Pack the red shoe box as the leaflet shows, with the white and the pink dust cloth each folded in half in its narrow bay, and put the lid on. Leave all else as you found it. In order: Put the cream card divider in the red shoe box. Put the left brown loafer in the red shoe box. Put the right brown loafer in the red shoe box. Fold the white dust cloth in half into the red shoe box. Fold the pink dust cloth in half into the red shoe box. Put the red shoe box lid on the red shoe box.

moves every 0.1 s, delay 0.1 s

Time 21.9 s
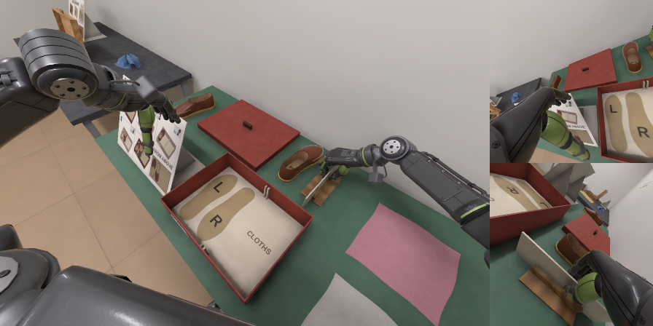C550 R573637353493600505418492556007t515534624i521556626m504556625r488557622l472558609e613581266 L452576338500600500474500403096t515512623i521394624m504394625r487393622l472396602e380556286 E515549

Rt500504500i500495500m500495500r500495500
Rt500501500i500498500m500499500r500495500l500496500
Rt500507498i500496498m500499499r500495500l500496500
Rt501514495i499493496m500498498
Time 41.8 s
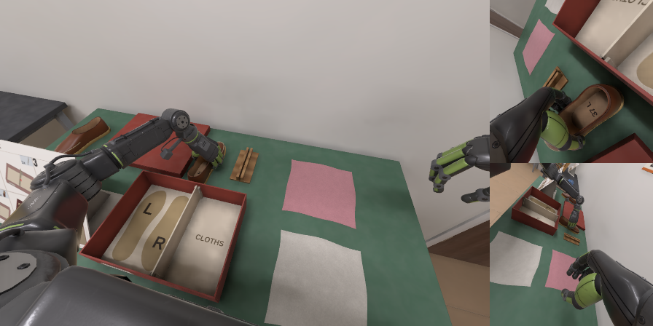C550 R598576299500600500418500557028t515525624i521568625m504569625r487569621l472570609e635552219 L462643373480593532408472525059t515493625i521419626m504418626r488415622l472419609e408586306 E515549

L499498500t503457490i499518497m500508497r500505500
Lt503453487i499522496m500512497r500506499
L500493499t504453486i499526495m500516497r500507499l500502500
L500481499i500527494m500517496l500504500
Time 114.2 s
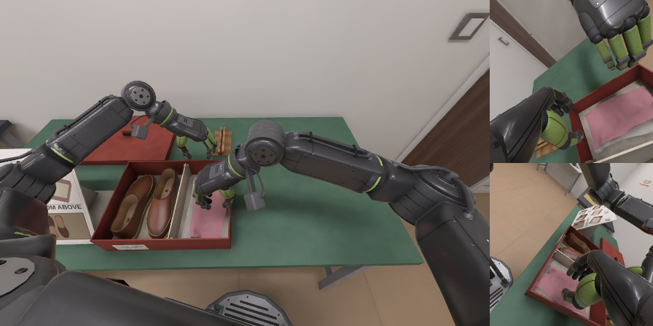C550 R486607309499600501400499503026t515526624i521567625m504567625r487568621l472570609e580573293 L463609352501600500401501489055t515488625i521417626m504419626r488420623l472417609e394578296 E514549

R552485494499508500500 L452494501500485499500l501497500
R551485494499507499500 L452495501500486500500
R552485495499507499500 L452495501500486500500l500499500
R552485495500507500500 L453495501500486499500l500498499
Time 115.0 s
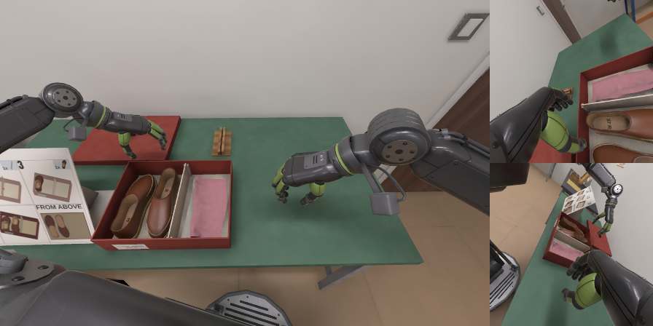C549 R531594306500600500403500526026t515526624i521567625m504567625r487568621l473570609e618566269 L426606353503600502412504452072t515497624i521410625m504409626r487409621l473408608e376558274 E514549

R552486495500507500500 L500499499
R552485495500508499500 Ll500500501
R551485495499508499500
R551485495499507500500
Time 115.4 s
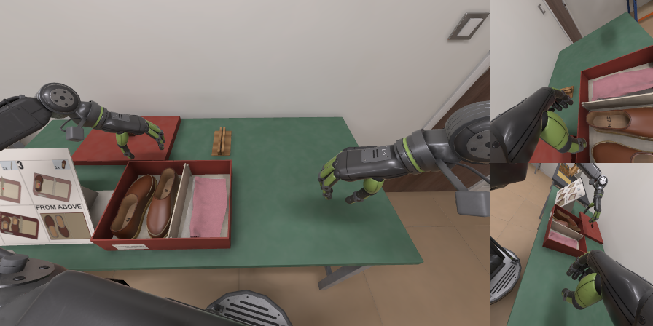C549 R554588304500600500407500537026t515526624i521567625m504567625r487568621l473570609e629562250 L425606353503600502412504452072t515497624i521410625m504409626r487409621l473408608e375556273 E514549

R552485495500507500500
R552485495500508499500
R552485496500508499500
R551485496500507500500
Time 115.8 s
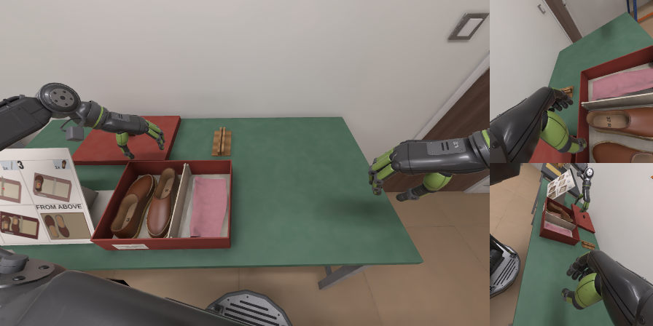C549 R577582303500600500412500547026t515526624i521567625m504567625r487568621l473570609e634558234 L425606353503600502412504452072t515497624i521410625m504409626r487409621l473409609e375557274 E514549

R547486495500507500500
R541488496500506500500
R524493497499504499500
R508498499499501499500
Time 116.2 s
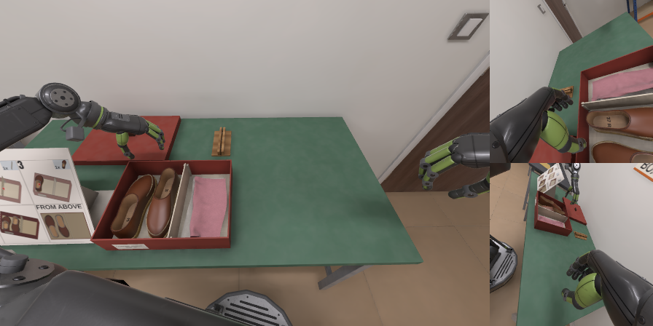C549 R596576302499600501417499556026t515526624i521567625m504567625r487568621l472570609e635555223 L425606353503600502412504452072t515497624i521410625m504409626r487409621l473409609e375557274 E514549

R500499500
hold
hold
hold
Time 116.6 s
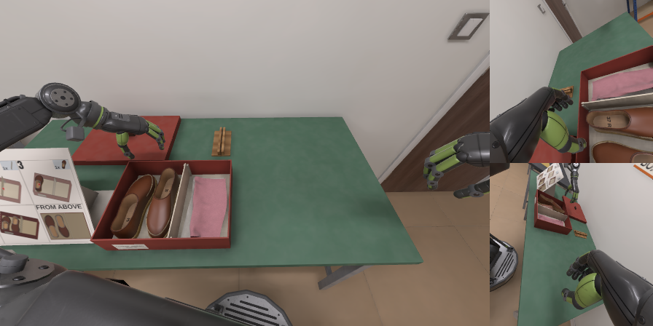C549 R596576302500600500417500556026t515526624i521567625m504567625r487568621l472570609e636555223 L425606353503600502412504452072t515497624i521410625m504409626r487409621l473409609e375557274 E514549

hold
L499499498
hold
L500499499
hold
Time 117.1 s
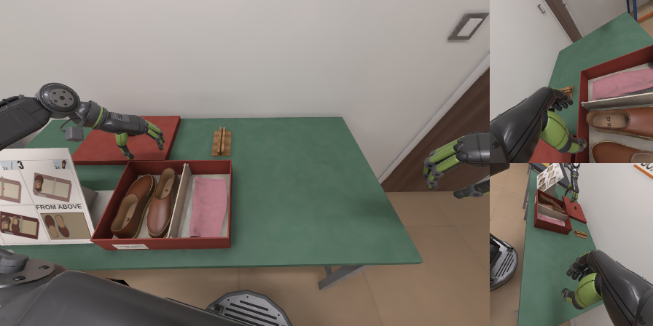C549 R596576302500600500417500556026t515526624i521567625m504567625r487568621l472570609e636555223 L425606353503600502412503452072t515497624i521410625m504409626r487409621l473409609e375556273 E514549

hold
B500501499
B499506497
B497513493
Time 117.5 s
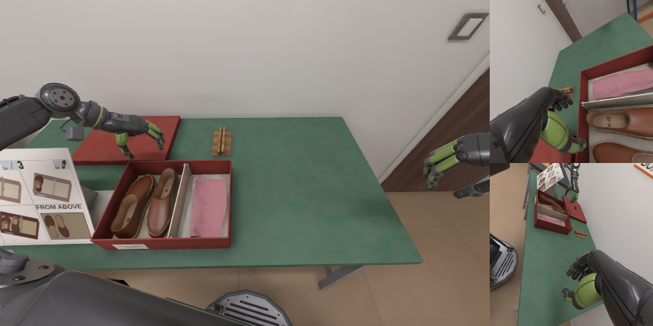C549 R596576302500600500417500556026t515526624i521567625m504567625r487568621l472570609e635555223 L425606353503600502412504452072t515497624i521410625m504409626r487409621l473409609e375556274 E514549

B496520489
B495526485
B494532482
B494538479
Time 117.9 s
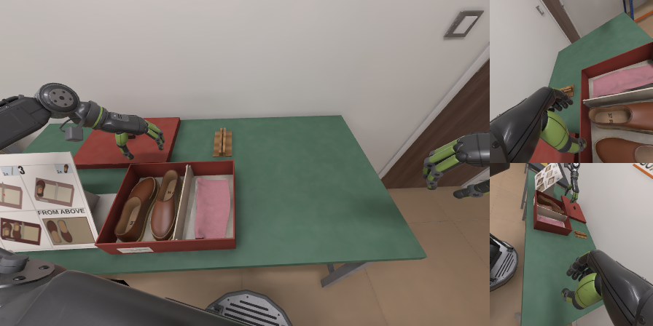C549 R596576302500600500417500556026t515526624i521567625m504567625r487568621l472570609e635555223 L424605353503600502412503452072t515497624i521410625m504409626r487409621l473409609e374556273 E514549

R499499499 B493543476
B492548473
B491552470
B491556468
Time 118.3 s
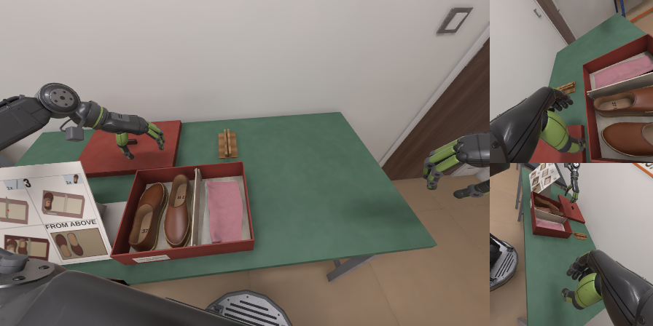C549 R596576302500600500417500556026t515526624i521567625m504567625r487568621l472570609e635555223 L425606353503600502412503452072t515497624i521410625m504409626r487409621l473409609e374557274 E514549

B490560466
B490563465
B490564464
B490564464
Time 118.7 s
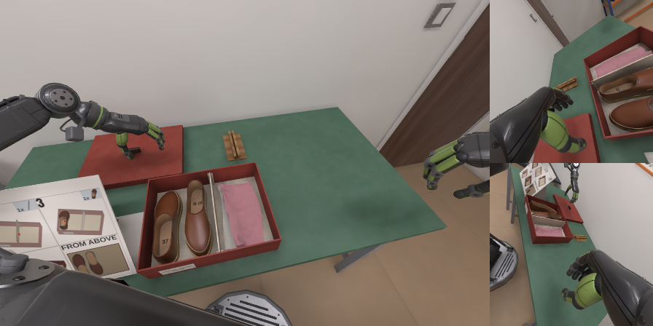C549 R596576302500600500417500556026t515526624i521567625m504567625r487568621l472570609e635555223 L425606353503600502412503452072t515497624i521410625m504409626r487409621l473409609e375557274 E514549

B489564464
B489564464
B490563464
B491562465
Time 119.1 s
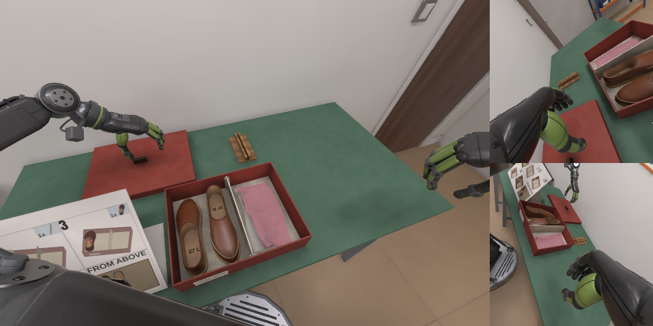C549 R596576302500600500417500556026t515526624i521567625m504567625r487568621l472570609e636555223 L425606353503600502412504452072t515497624i521410625m504409626r487409621l473409609e375557274 E514549

B491560467
B491556469
B491552470
B492547473
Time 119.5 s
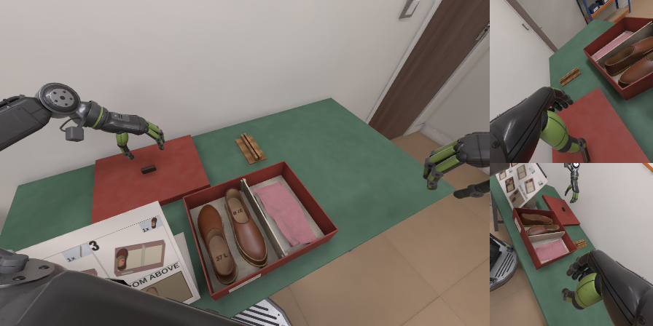C549 R596576302500600500417500556026t515526624i521567625m504567625r487568621l472570609e636555223 L425606353503600502412504452072t515497624i521410625m504409626r487409621l473409609e376557274 E514549

B492543476
B493538479
B495531482
B496525485
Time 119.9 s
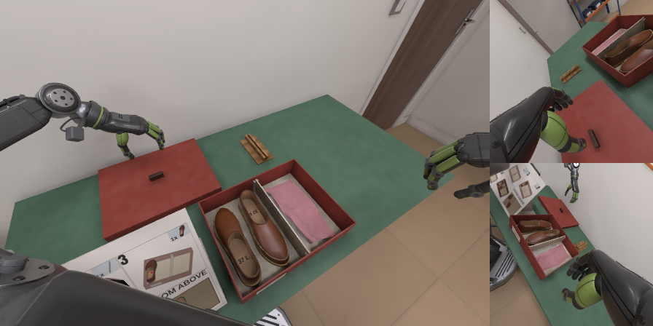C549 R597576302500600500417500556026t515526624i521567625m504567625r487568621l472570609e636555223 L425606353503600502412504452072t515497624i521410625m504409626r487409621l473409609e376557274 E514549

B496519489
B497513493
hold
hold
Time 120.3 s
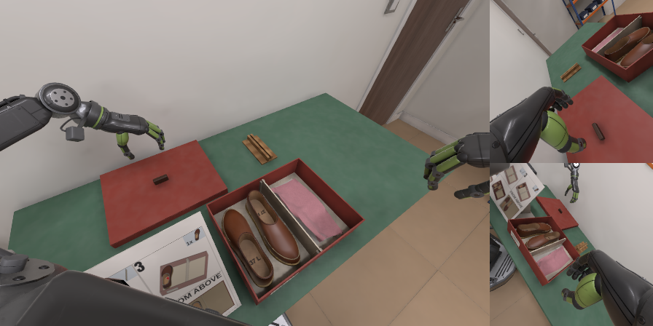C549 R597576301500600500417500556026t515526624i521567625m504567625r487568621l472570609e636555223 L426606353503600502412504452072t515497624i521410625m504409626r487409621l473409609e376557273 E514549

hold
hold
hold
hold
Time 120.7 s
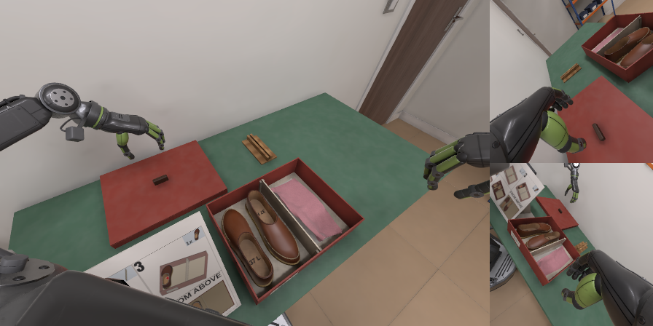C549 R596576302500600500417500556026t515526624i521567625m504567625r487568621l472570609e635555223 L425606353503600502412503452072t515497624i521410625m504409626r487409621l473409609e375557274 E514549

hold
hold
hold
hold
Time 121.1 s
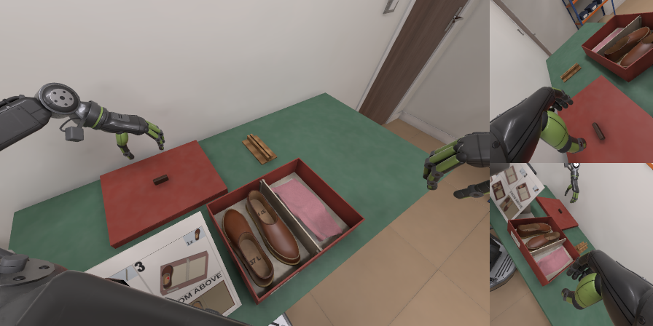C549 R596576302500600500417500556026t515526624i521567625m504567625r487568621l472570609e636555223 L425606353503600502412504452072t515497624i521410625m504409626r487409621l473409609e375556273 E514549

hold
hold
Le499495501
hold
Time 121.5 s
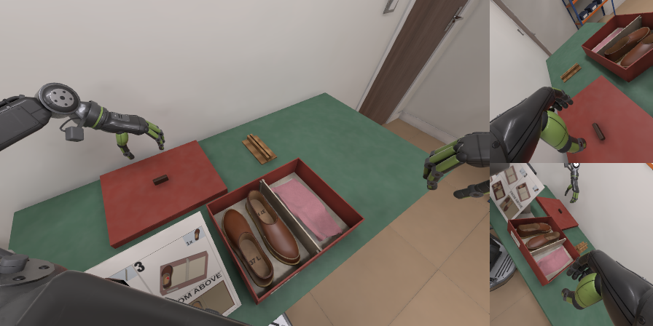C549 R596576302500600500417500556026t515526624i521567625m504567625r487568621l472570609e636555223 L425606353503600502412503452072t515497624i521410625m504409626r487409621l473409609e375557273 E514549

hold
Le499498501
hold
hold
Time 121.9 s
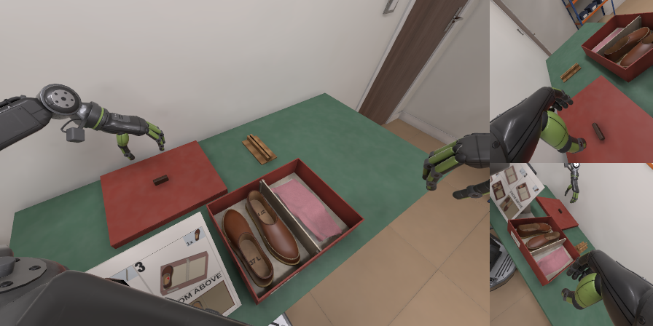C549 R596577302500600500417500556026t515526624i521567625m504567625r487568621l472570609e636555223 L425606353503600502412504452072t515497624i521410625m504409626r487409621l473409609e375555274 E514549

Le499499501
hold
hold
hold
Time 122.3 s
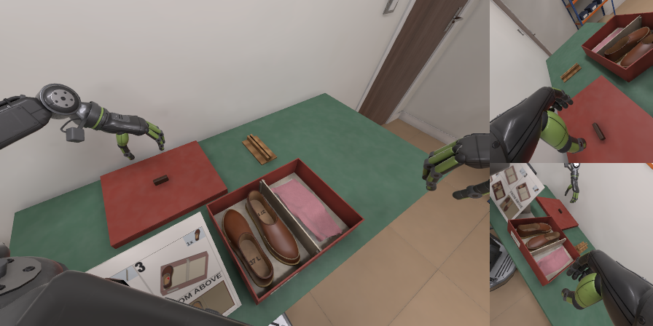C549 R596577302500600500417500556026t515526624i521567625m504567625r487568621l472570609e636555223 L425606353503600502412504452072t515497624i521410625m504409626r487409621l473409609e375555274 E514549

L500511499
L499524499
L499535499
L498541500
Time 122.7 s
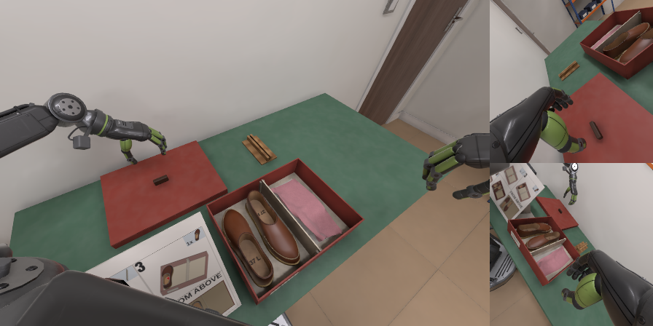C549 R596577302500600500417500556026t515526624i521567625m504567625r487568621l472570609e636555223 L425613354503600502412504452072t515497624i521410625m504409626r487409621l473409609e375556274 E514549

L498543499
L499542499
L499537499
L500530499
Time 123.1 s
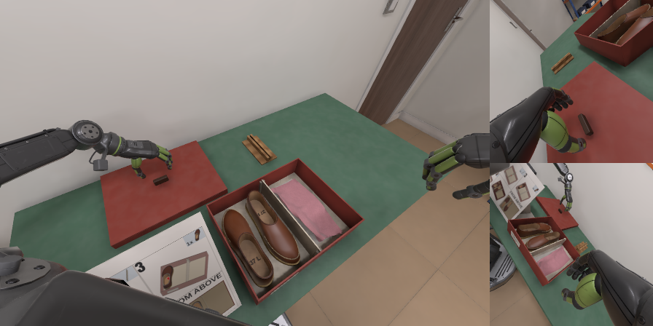C549 R596577302500600500417500556026t515526624i521567625m504567625r487568621l472570609e636555223 L424634354503600502412504452072t515497624i521410625m504409626r487409621l473409609e377564277 E514549

L500523499
L500517499
L500509499
L500502499
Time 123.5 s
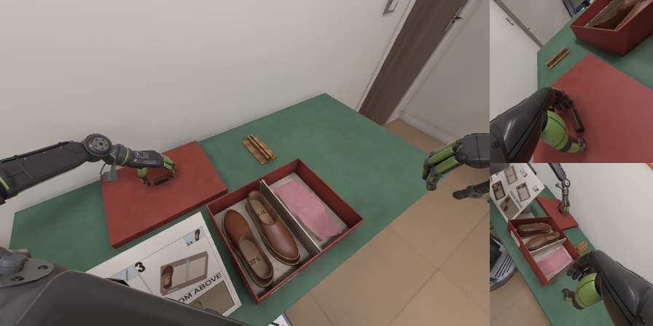C549 R596577301500600500417500556026t515526624i521567625m504567625r487568621l472570609e636555223 L424643353503600502412503452072t515497624i521410625m504409626r487409621l473409609e378567278 E514549

L500499499
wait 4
L500498500
hold
hold
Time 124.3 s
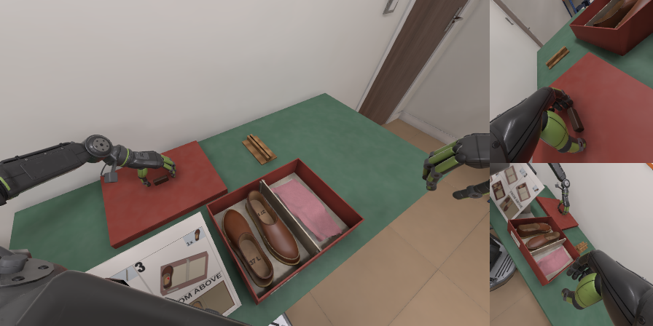C549 R596577301500600500417500556026t515526624i521567625m504567625r487568621l472570609e636555223 L424643354503600502412503452072t515497624i521410625m504409626r487409621l473409609e378568278 E514549

hold
hold
Le500494503
Le500490505
hold
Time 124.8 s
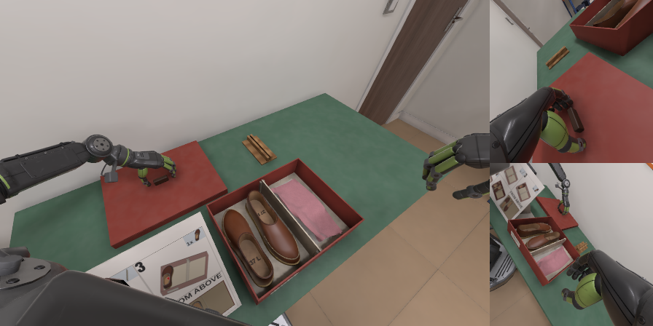C549 R596577302500600500417500556026t515526624i521567625m504567625r487568621l472570609e636555223 L424643354503600502412503452072t515497624i521410625m504409626r487409621l473409609e378567279 E514549

Le500493503
Le501491506
hold
Le501493505
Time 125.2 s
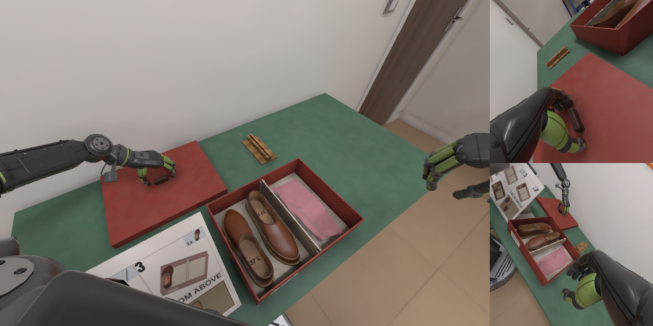C549 R596577302500600500417500556026t515526624i521567625m504567625r487568621l472570609e636555223 L424642354503600502412504452072t515497624i521410625m504409626r487409621l473409609e378563280 E514549

hold
Le501495504
L500500498e501493504
Le501493504
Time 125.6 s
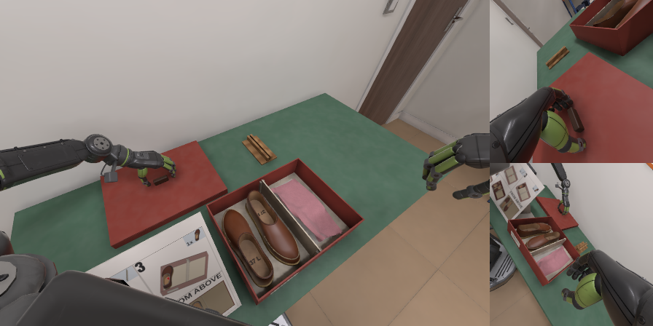C549 R596577301500600500417500556026t515526624i521567625m504567625r487568621l472570609e636555223 L424643354503600502412503452072t515497624i521410625m504409626r487409621l473409609e379561281 E514549

hold
hold
hold
Lt500498500i500502500m500501499r500502500l499500500
Lt500487500i500513500m500512499r500513500l499512500
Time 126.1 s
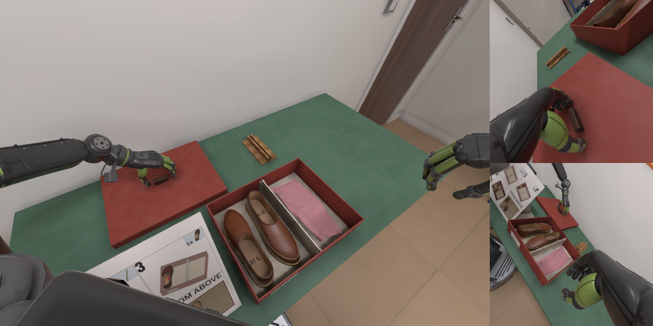C549 R596577301500600500417500556026t515526624i521567625m504567625r487568621l472570609e636555223 L424643354503600502412504452072t515497624i521410625m504409626r487409621l473410609e379559282 E514549

hold
Lt500488500i500512500m500512500r500512500l500510499
Lt500490500i500511500m500512500r500511500l500508500
Lt500497500i500502500m500499500r500504500l500502500
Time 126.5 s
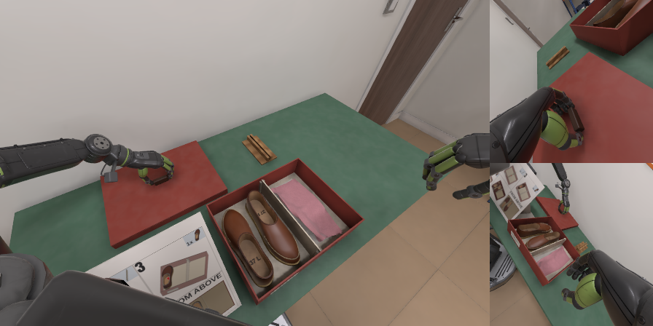C549 R596577301500600500417500556026t515526624i521567625m504567625r487568621l472570609e636555223 L424643354503600502412503452048t515486624i521423625m504423625r487423621l473422609e379559282 E514549

Lt502479496i500510498m500501499
Lt503463489i499519496m500504498
Lt504457485i499524494m501509498
L501492500t504461486i499527493
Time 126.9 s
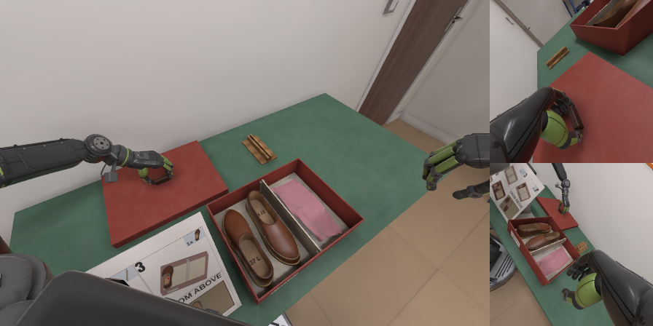C549 R596577301500600500417500556026t515526624i521567625m504567625r487568621l472570609e636555223 L424643354503600502412504452041t515480624i521420626m504428624r487426621l472424609e379559282 E514549

L502481500t505461484i499535490m500509498r500506500l500506500
L506467501t505462485i499538490r500507500
L511455504i498539489m500506498l500506500
L516449506
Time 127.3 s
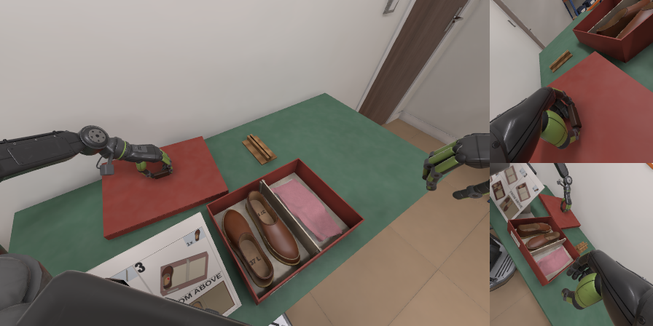C549 R596577301500600500417500556026t515526624i521567625m504567625r487568621l472570609e636555223 L426633354503600502412504452033t512476623i523418626m504437622r487431621l472429609e378557280 E514549

L520450507t509464486i497538490m500501501
L528459511t510466487i498533492m500500501e506493515
L538471516t509467488i499532493m500499501e513494527
L545484519t508469489i499530493
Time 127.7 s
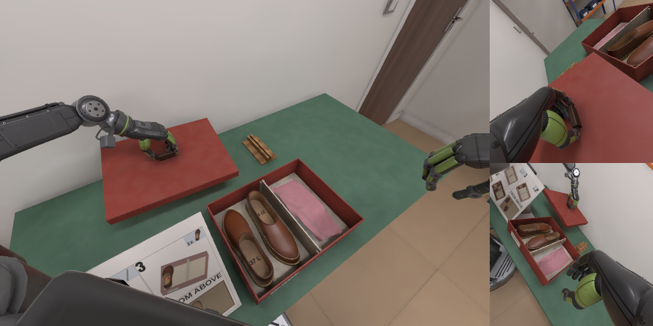C549 R596577302500600500417500556026t515526624i521567625m504567625r487568621l472570609e636555223 L436614359503600502412504452033t513476624i521418626m504439622r487433621l472431609e379554282 E514549

L548494520t507471490i499531493m500498500
L549497521t506472491i499533492m500498501
L549498520t506471490i499534491m500499500
L549498519t505470490i499534492e532498534
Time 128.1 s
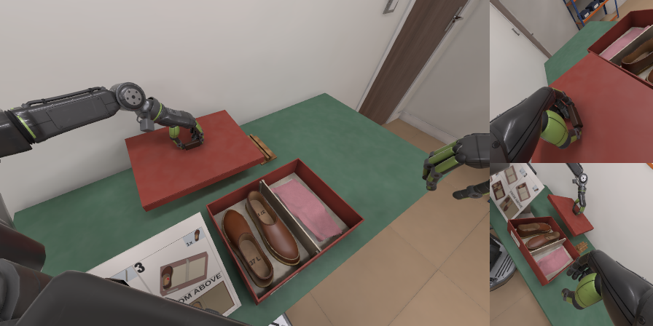C550 R596577301500600500417500556026t515526624i521567625m504567625r487568621l472570609e635555222 L457612369503600501412503452034t515477624i522418626m504437622r487433621l472431609e388553297 E514549

L549498518e535496533
L550498515t505471491i498532493m500499501
L552498509
L551497498t505472491
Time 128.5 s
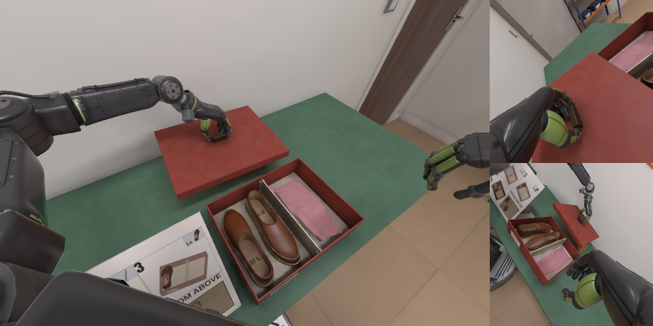C550 R596576301500600500417500556026t515526624i521567625m504567625r487568621l472570609e635554222 L479611377503600501412503452035t515477624i522419626m504437623r487433621l472431609e403552311 E514549

L550498487
L545498476t505473492i498529493m500499500e521492511
L539498466500500500500t505474493i498526495e517487508
L532498459t505475493
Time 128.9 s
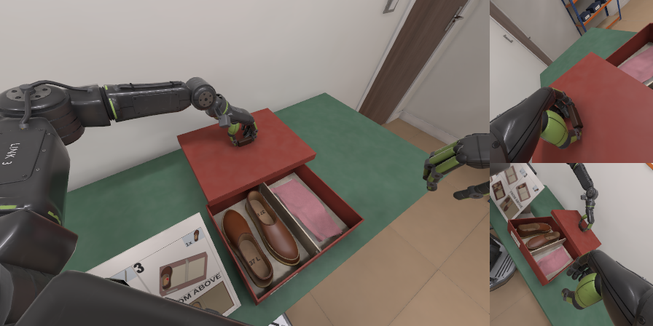C550 R596577301500600500417500556026t515526624i521567625m504567625r487568621l472570609e635554222 L503612368503600502412503452036t515478624i521419626m504436623r487433621l472431609e416549319 E514549

L527499454t505472492i499531493m500501500
L525498452t505469490i499533492m500503499r500502500l500502500
L523498452t505466488i499535491m500504499
L523499451i499534491m500502499
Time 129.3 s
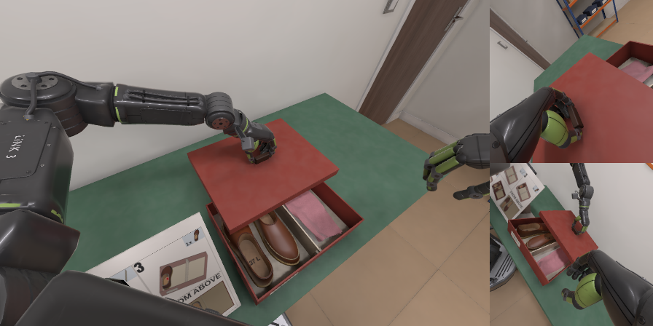C549 R596577301500600500417500556026t515526624i521567625m504567625r487568621l472570609e635555222 L514611351503600502412503452035t516479624i521420626m504437623r487433621l472432609e418546320 E514549

L523500451500499500500t504467489i500530493
L522502451t504469490i500529494m500499500
L521504452t504470491i500528494e524506508
Re500500501 L517505458t504473492
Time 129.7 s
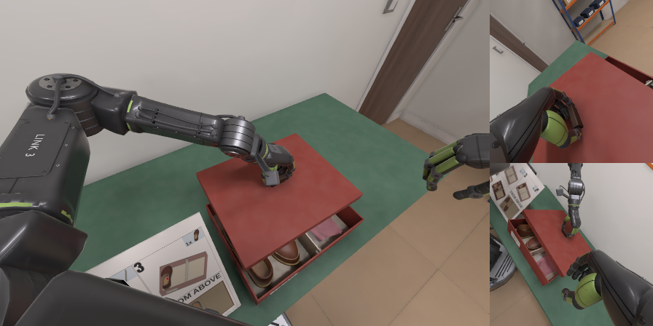C550 R596577301500600500417500556026t515526624i521567625m504567625r487568621l472570609e635555222 L524613330503600502413504451034t515478624i522419626m504438622r487434621l472432609e425548323 E514549

L512504467t505474493i498527495
L506504479499500500500t505475493i498528494m500499501
L502499492i498530493
Lt504474493
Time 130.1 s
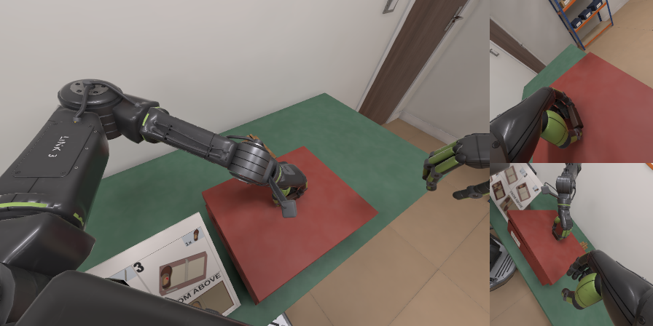C549 R596577301500600500417500556026t515526624i521567625m504567625r487568621l472570609e635555222 L529615318503600502413503451035t516478624i521419626m504437623r487434621l472433609e433552325 E514549

Li499529493
hold
Lt503475493i500525495
hold
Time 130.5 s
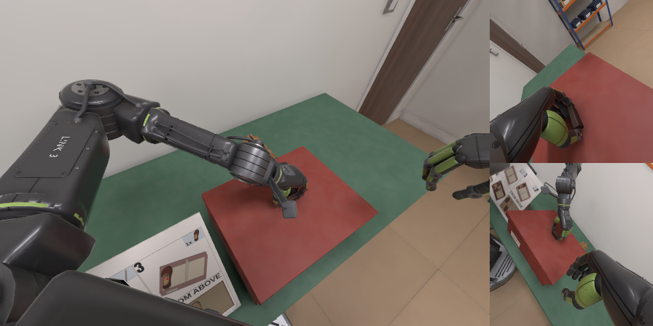C549 R596577301500600500417500556026t515526624i521567625m504567625r487568621l472570609e635555222 L529615318503600501413503451036t516479625i521420626m504436623r487434621l472433609e433552325 E514549

L498499499t503476494i500524495m500499500
Li499527494
Lt504476494
hold
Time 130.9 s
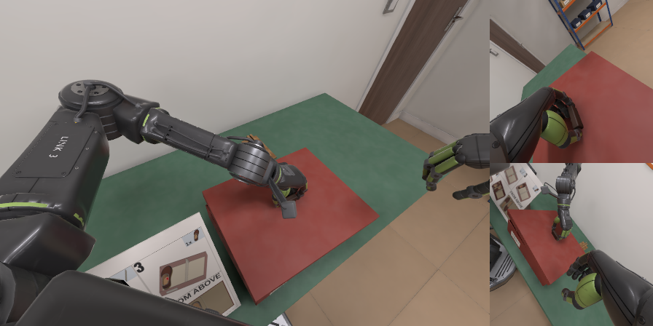C549 R596577301500600500417500556026t515526624i521567625m504567625r487568621l472570609e635555222 L529615318503600501413503451036t515479624i522421626m504435623r487434621l472433609e433552325 E514549

Lt505474493i498527494m500501500
L498500499
L496505498500497499500
L494508498501495498500
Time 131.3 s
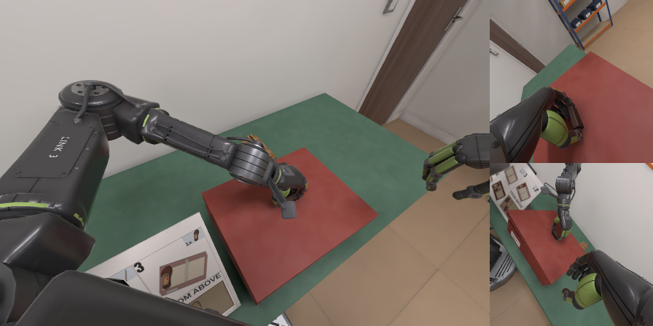C549 R596577301500600500417500556026t515526624i521567625m504567625r487568621l472570609e635555222 L529616318503600501413503451036t516480625i521421626m504436623r487434621l472433609e433552325 E514549

L495505499
L497501499
hold
hold
